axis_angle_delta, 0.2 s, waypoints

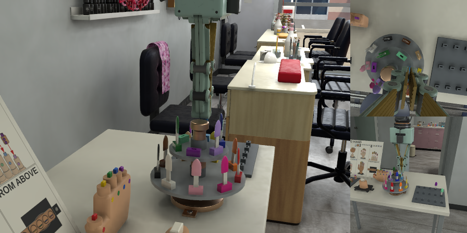R 666 -141 1023, 0 0 -100, 1 -100 0, 3. Camera 515 586 1215, 26 -93 -28, -96 -27 2

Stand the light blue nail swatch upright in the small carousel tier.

position: 0.0 0.0 0.0; rotation: 0.12 0.14 -0.98 0.5; gripper: 1.0
